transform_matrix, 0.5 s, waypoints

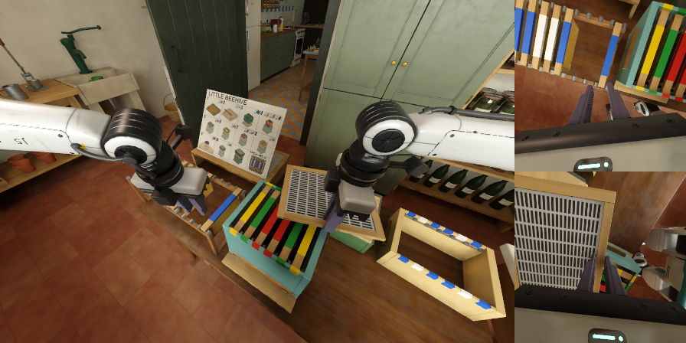R 370 -178 269, 0 0 -100, -97 25 0, 17. L 411 162 268, 20 -3 -98, -14 -99 0, 30. Base. Camera 152 0 653, 72 0 -70, 0 -100 0
right matrix: -0.254 -0.967 -0.003 0.370 -0.967 0.254 0.003 -0.178 -0.002 0.004 -1.000 0.269; gripper: 0.017
left matrix: 0.969 -0.144 0.203 0.411 -0.141 -0.990 -0.029 0.162 0.205 -0.001 -0.979 0.268; gripper: 0.030
base: 0.000 0.000 0.000

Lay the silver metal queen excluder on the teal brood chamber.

right matrix: -0.257 -0.966 0.007 0.370 -0.967 0.257 0.002 -0.178 -0.004 -0.006 -1.000 0.269; gripper: 0.000
left matrix: 0.967 -0.144 0.211 0.411 -0.141 -0.990 -0.027 0.162 0.213 -0.004 -0.977 0.268
base: 0.000 0.000 0.135
